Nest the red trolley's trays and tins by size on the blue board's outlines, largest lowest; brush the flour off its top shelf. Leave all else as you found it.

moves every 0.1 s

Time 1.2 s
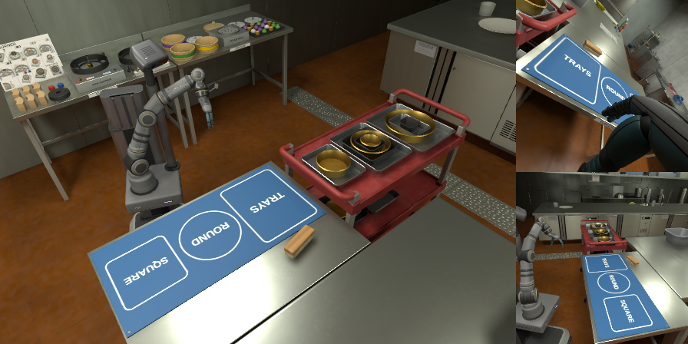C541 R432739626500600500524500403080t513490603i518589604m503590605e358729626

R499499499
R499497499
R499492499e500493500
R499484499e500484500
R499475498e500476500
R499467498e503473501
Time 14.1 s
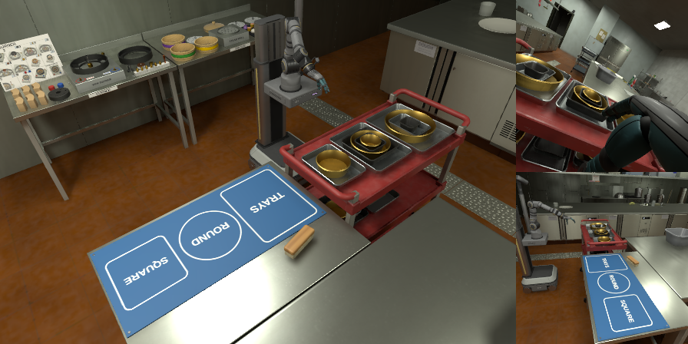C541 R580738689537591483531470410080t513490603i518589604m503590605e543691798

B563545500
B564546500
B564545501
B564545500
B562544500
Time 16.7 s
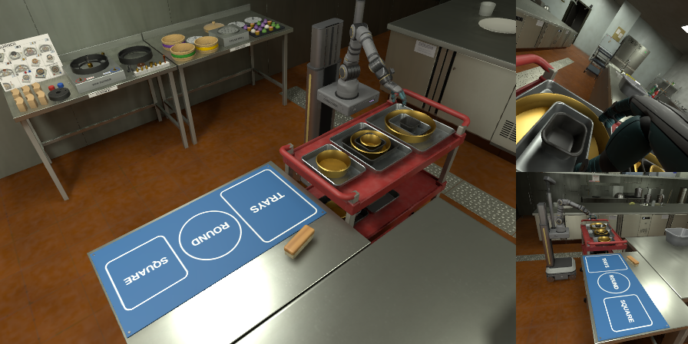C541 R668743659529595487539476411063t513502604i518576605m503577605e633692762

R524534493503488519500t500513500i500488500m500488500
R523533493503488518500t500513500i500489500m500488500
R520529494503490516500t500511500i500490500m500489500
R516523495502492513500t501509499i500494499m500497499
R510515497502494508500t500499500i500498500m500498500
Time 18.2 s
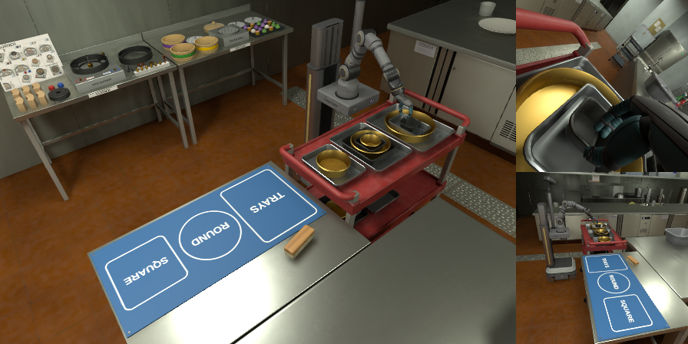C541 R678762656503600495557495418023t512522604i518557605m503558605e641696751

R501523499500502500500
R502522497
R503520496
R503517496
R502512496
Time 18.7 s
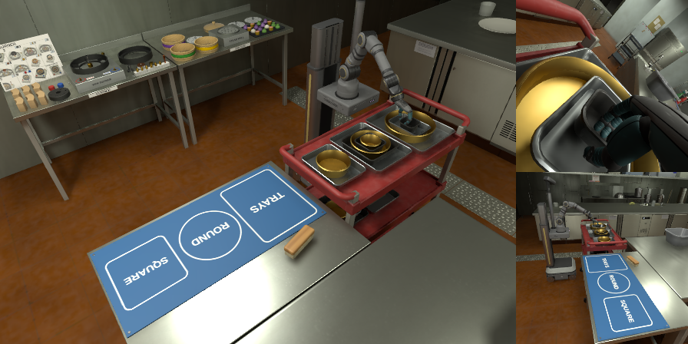C541 R679770655503600496556495417024t512521604i518557605m503558605e642697749

R501507498
hold
hold
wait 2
Rt501511500i500492500m500491500
Rt502515500i500484495m500484493
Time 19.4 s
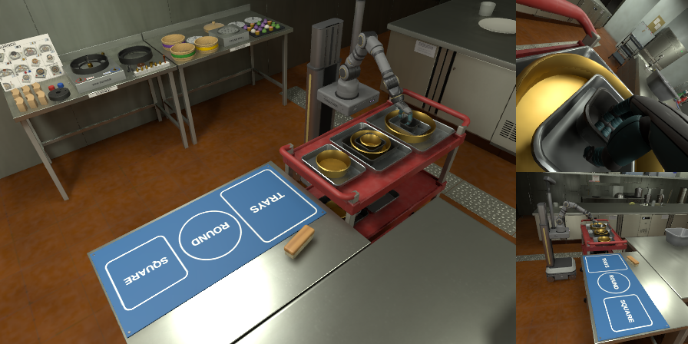C541 R679771655503600495556495417021t513523604i518556605m503557606e642698748

Ri500484494m500484492
Rt501508499i499484493m501485491
Rt500506498i499485491m501486490
Rt500510496i499486491m501487490
Rt501516494i499486491m500488490
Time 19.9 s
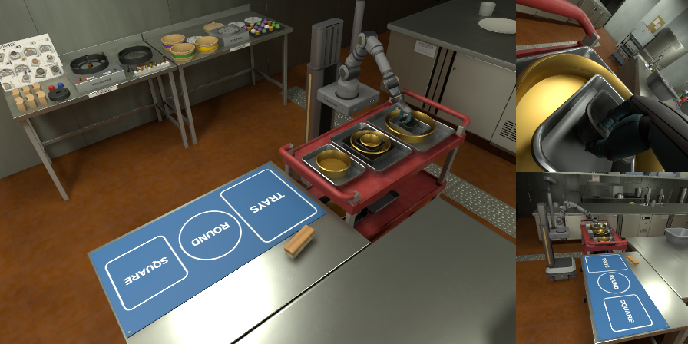C541 R679771655503600495556494417000t513528605i517538599m504538597e642698748

Rt501523491
Rt502528488
Rt502529488
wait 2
R500491499
R500481499499500500500
R500468500499500499500
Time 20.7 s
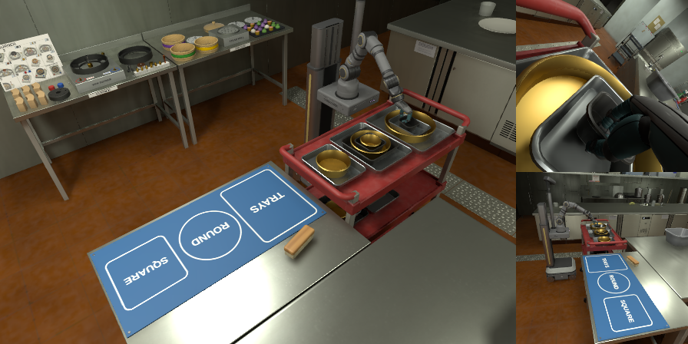C541 R679769655503600495556494417000t513529605i517538599m504538596e642697748

R499457500498500499500
R499448500498500498500
R500443500498500498500
R500447500
R499456500498500499500
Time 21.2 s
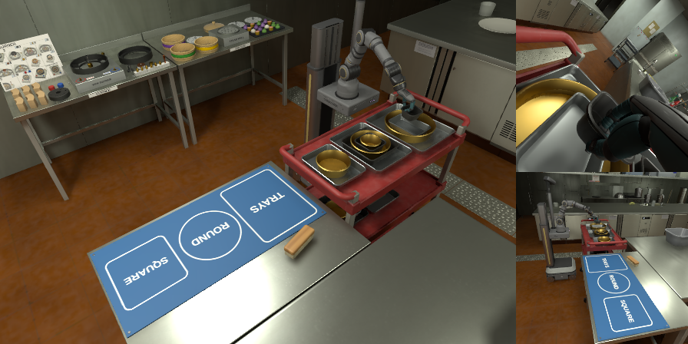C541 R679753655505600493556492417000t513529605i517538599m504538596e640695753

R499471500
hold
R500493500
hold
hold
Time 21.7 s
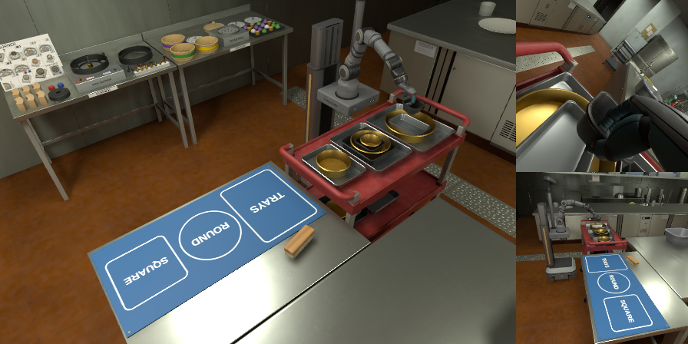C541 R679744655505599491556490418000t513529605i517538599m504538596e640694754

hold
B500498500
B500491500
B500481500
B500469500
B500459500
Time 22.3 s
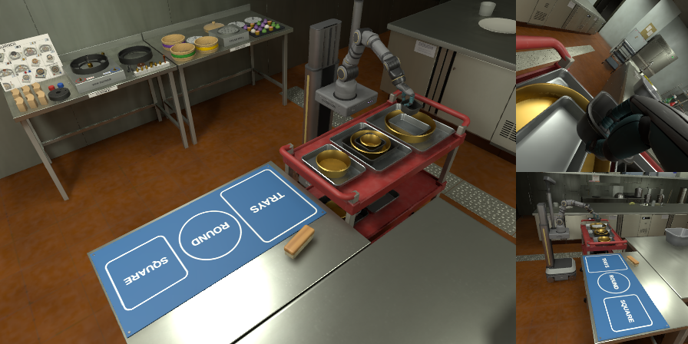C541 R676744652505599491556490418000t513529605i517538599m504538596e634694750

B499450500
B499442500
B499436500
B500430500
B500427499
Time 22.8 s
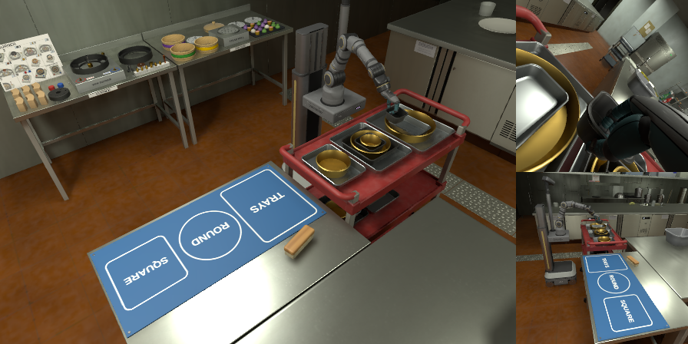C541 R650744635505599491556490418000t513529605i517538599m504538596e611694734

B500425499
B499425500
B499426500
B499429500
B500434500
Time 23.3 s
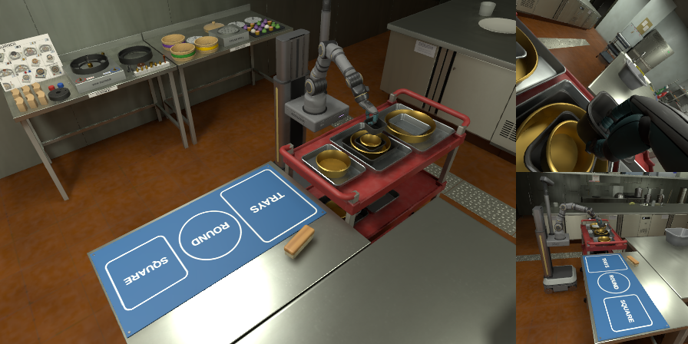C541 R620744613505599492556490418000t513529605i517538599m504538596e581694713

B500440500
B500447500
B499456500
B500466500
B500477500
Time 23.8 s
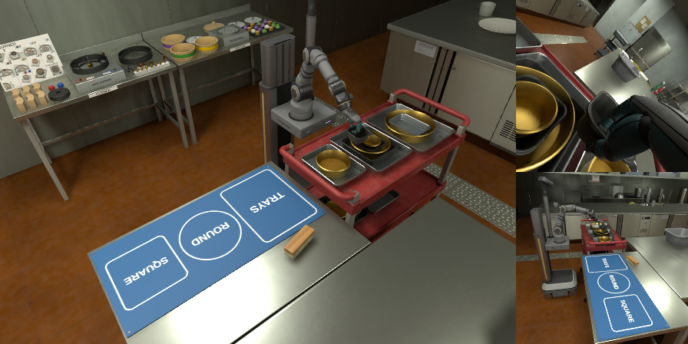C541 R599744599505599492556490418000t513529605i517538599m504538596e561694698

B500487500
hold
hold
hold
hold
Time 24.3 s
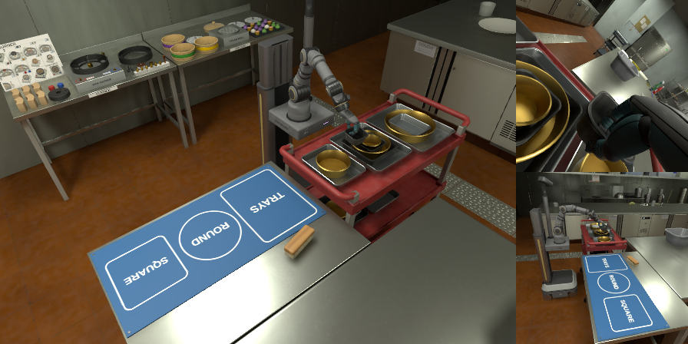C541 R597744597505599491556490418000t513529605i517538599m504538596e558694696

hold
R492503495500499500500
R482507489501498500500
R468514481502496500500
R456519474503494500500
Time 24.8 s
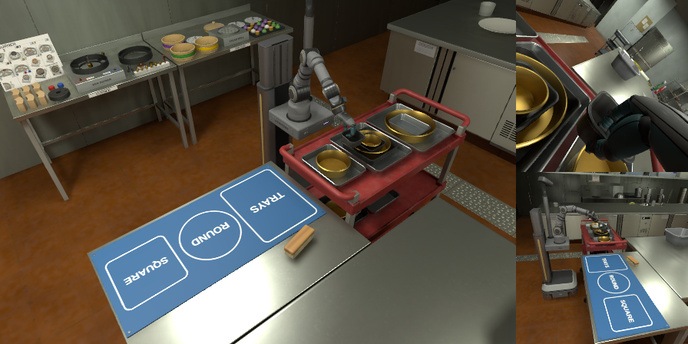C541 R592747594505600493558491419000t513529605i517538599m504538596e557695694

R449523469503493499500
R446524468503493499500
R451521471502494499500
R460517477502495500500
R474511485
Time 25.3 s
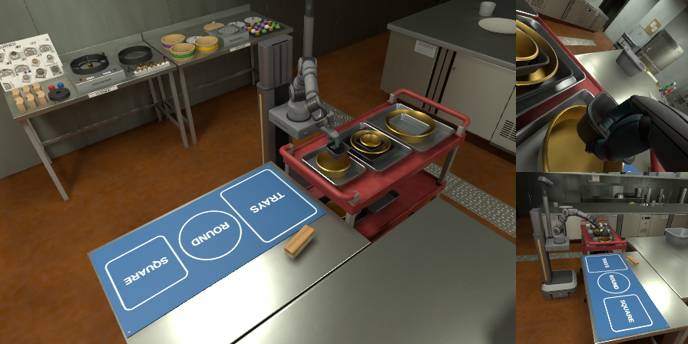C541 R575754585507600497563493423000t513529605i517538599m504538596e553701683

R486506492500498500500
hold
hold
hold
hold
R500507501500502500500
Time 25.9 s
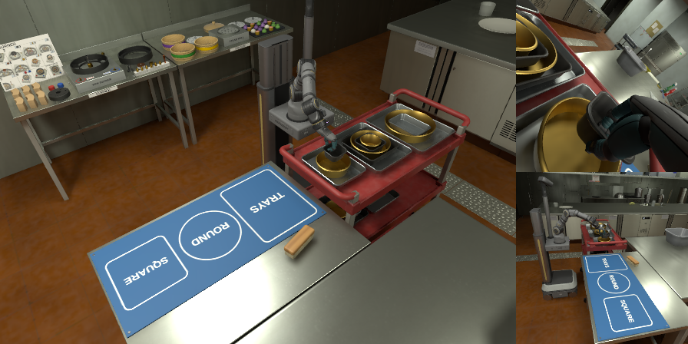C541 R571756583507600497565493424000t513529605i517538599m504538596e552702680

R500515501500503500500
R500523501
R500528501
R500529501
R500529500
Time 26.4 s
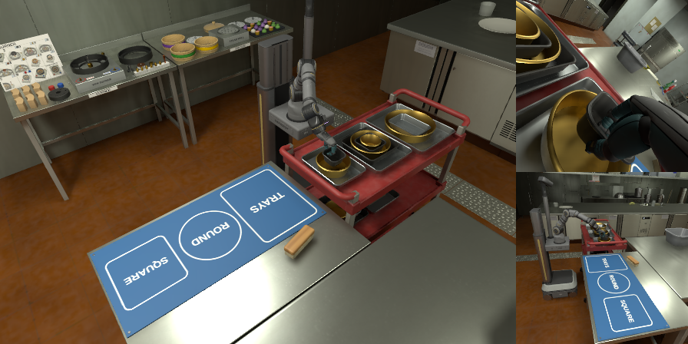C541 R571762583507600497563493423000t513529605i517538599m504538596e552702680

R500527500501500501500
R501524499502500502500
R501519499505500504500
R502513498506500506500
R501507498506500505500
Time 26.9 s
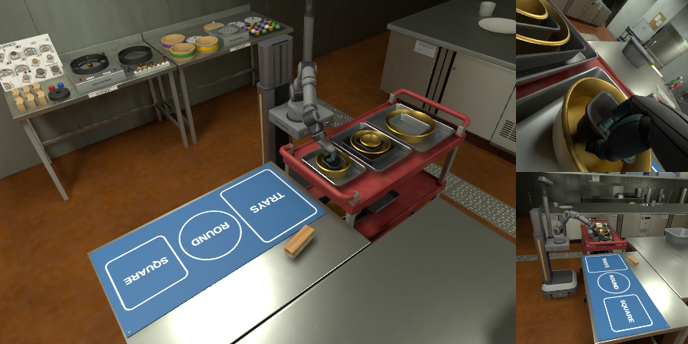C541 R572771583504600500563498422000t513529605i517538599m504538596e553705677

hold
hold
Rt501524491
hold
hold
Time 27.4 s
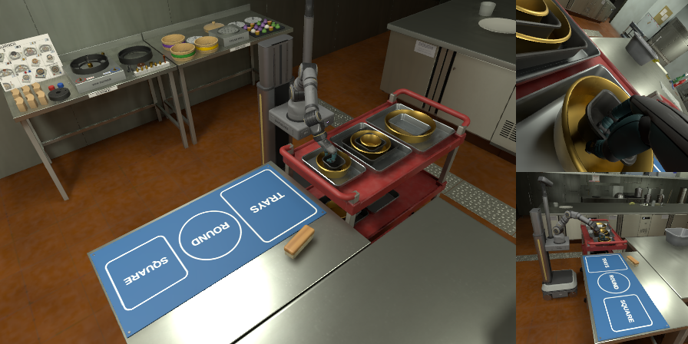C541 R572772583502600502563501422000t513529605i517538599m504539596e554706676

Rt500513497i500494497m500495497
R500503500t500501500i500500501m500499500
R500502500t500499500i500501500m500501500
R500500500t500500499i501502500m500502500
R500491500t500500499i501502499m500503500
